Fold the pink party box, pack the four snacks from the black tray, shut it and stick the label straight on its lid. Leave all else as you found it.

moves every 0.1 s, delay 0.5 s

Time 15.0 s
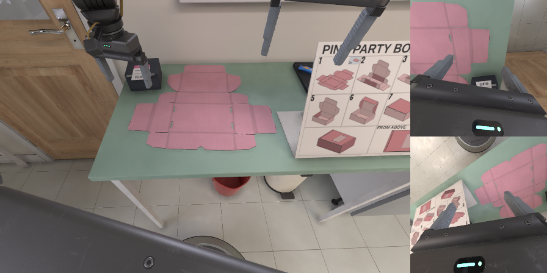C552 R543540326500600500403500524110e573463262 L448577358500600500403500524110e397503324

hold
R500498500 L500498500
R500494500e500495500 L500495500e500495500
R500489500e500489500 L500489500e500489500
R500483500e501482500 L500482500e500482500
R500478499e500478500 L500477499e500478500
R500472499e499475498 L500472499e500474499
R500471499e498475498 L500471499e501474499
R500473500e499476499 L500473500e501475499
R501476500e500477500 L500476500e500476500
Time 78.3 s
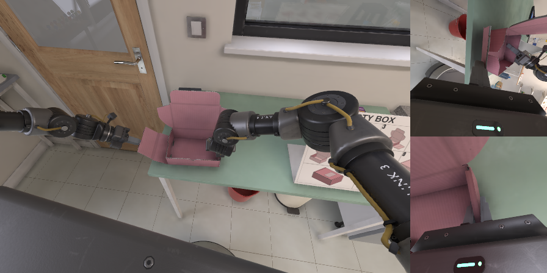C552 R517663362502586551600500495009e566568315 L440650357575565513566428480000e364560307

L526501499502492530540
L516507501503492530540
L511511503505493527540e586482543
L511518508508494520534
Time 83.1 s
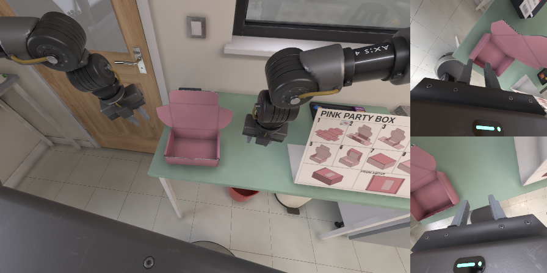C552 R547618336507597524596500473044e594523309 L448608351524595519587470538027e375531319

R550468463499513500500e540475447
R547470464499512499500
R532479475499509499500
hold
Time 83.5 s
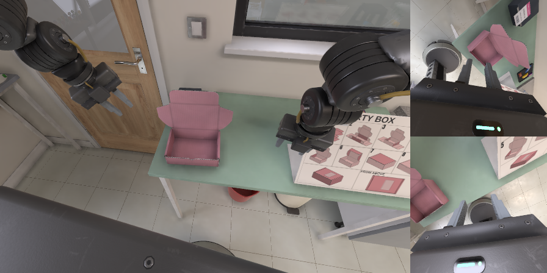C552 R563607324510597523592500460055e611509297 L442593348532593519576463553030e366530308

R503499498
hold
hold
hold
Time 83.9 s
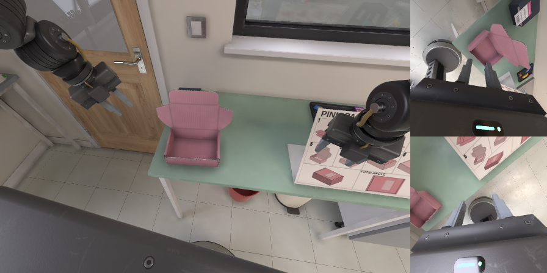C552 R584594309514597521582500443060e625498277 L442592347532593518576464554030e365530308

L501498498
R502499498 L501498498
hold
L500500500
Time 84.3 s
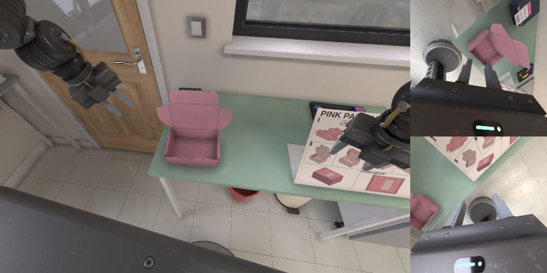C552 R588591306515597519580499440060e628497273 L442592347532593518576464554030e366529308

hold
hold
hold
B500500498
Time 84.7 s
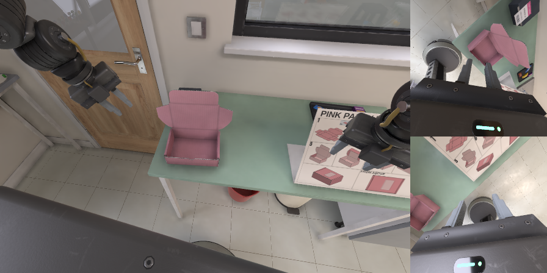C552 R588591306515597519580499440060e628497273 L442592347532593518576464554030e365529308

B500500490
B500500479
L501500500 B500500466
B500500456
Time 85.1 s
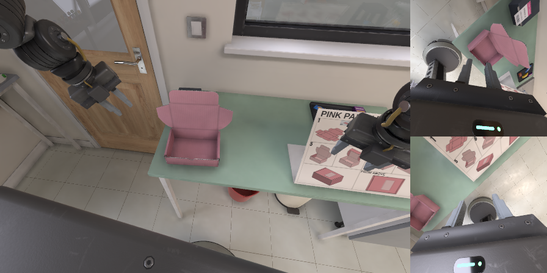C552 R588591306515597519580499440060e628497272 L442592347532593518576464554030e366529308

R502501499 L503499500 B500500446
R502500499 B500500437
R501500499 B500500429
R501500499 L501500500 B499500425
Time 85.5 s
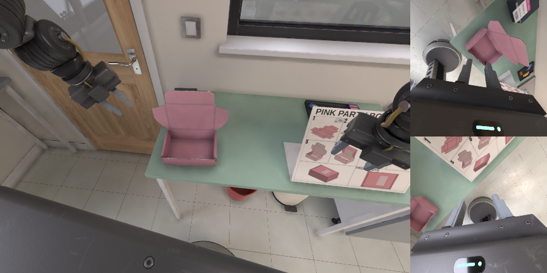C552 R588591306516597519580499440060e628497274 L442592347532593518576464554030e365529306

B499500420
B499500416
B500500415
L501500500 B499500417
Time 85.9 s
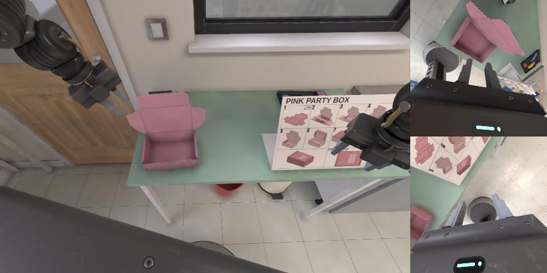C552 R588591305515597519580499440060e627497276 L443592347532593518576464554030e364529305

B499500420
B499500423
B500500429
B499500436
